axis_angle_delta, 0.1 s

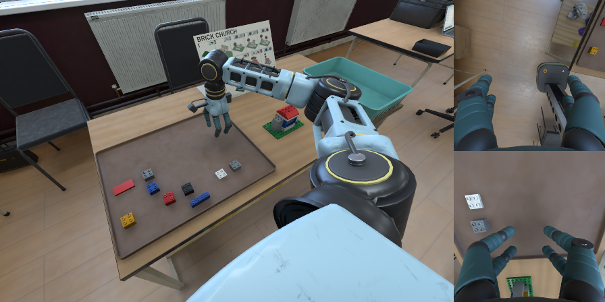R 486 -373 100, 0 0 -100, 97 -26 0, 43, tips 18 -30 131, 19 30 131, -19 30 131, -19 -30 131. L 397 338 315, 0 0 -100, 0 -100 0, 112, tips 19 66 131, 19 -66 131, -19 -66 131, -19 66 131. Head -44 50. Camera 108 -54 555, 46 -45 -77, -70 -72 0

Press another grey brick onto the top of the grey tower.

right position: 0.8 3.1 -0.5; rotation: 0.03 -0.02 -1.00 11.5; thumb: 0.0 0.0 0.0; index: 0.0 0.1 0.0; middle: 0.0 0.1 0.0; ring: 0.0 -0.1 0.0
left position: 0.0 0.0 0.0; rotation: -0.92 0.19 0.34 0.1
